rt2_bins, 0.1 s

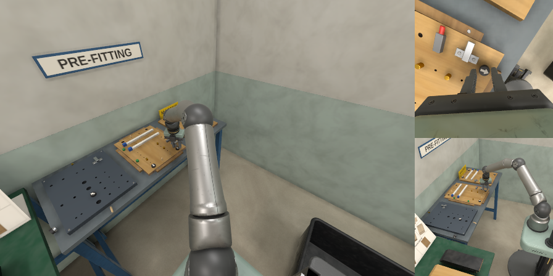R 584 -354 23, 4 -6 -100, -86 -50 0, 30. Base. Camera -13 84 674, 49 -60 -63, -78 -63 0

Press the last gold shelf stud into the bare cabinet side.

0 128 128 131 128 128 128 185 128 128 128
